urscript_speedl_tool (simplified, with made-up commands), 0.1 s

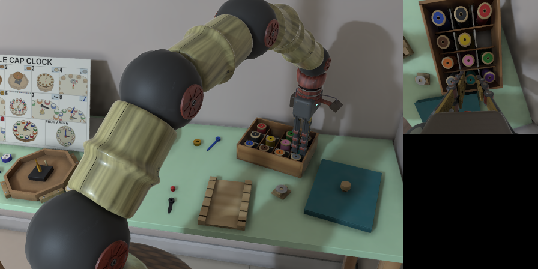R 260 782 954, -1 100 -1, 56 1 83, 28. Base. Camera 843, -3 61 79, 100 5 0

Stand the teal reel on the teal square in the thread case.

speedl(in_tool([0.000, 0.000, 0.000, 0.00, 0.00, 0.00]), a=5)
rq_move(172)
set_base([0.000, 0.000, 0.00])
